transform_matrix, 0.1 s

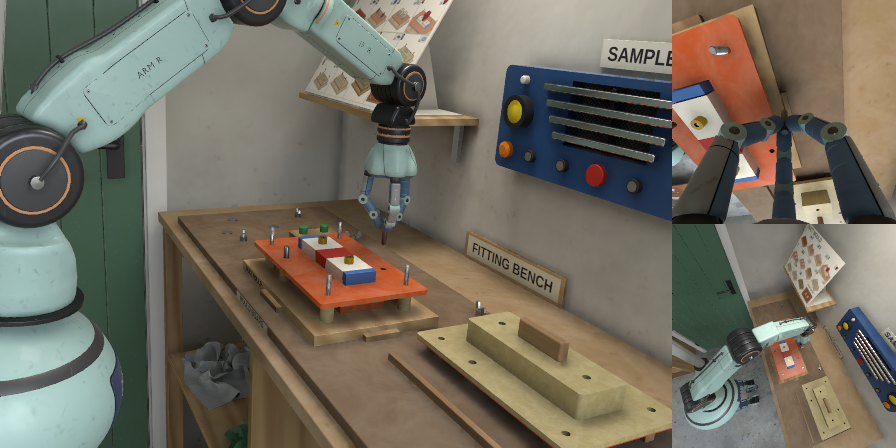R 578 146 134, -1 0 -100, 71 -70 -1, 5, tips 0 -10 146, 9 5 146, -9 6 146. Base. Camera -18 -858 475, 42 86 -29, 90 -43 6
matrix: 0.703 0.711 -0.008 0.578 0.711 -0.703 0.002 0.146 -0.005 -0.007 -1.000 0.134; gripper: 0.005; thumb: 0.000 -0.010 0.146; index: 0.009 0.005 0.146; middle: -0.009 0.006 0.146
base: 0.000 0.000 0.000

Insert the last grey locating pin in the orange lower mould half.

matrix: 0.703 0.711 -0.008 0.578 0.711 -0.703 0.001 0.146 -0.005 -0.006 -1.000 0.134; gripper: 0.000; thumb: 0.000 0.000 0.141; index: -0.003 -0.001 0.138; middle: 0.003 -0.001 0.138
base: 0.000 -0.019 0.000
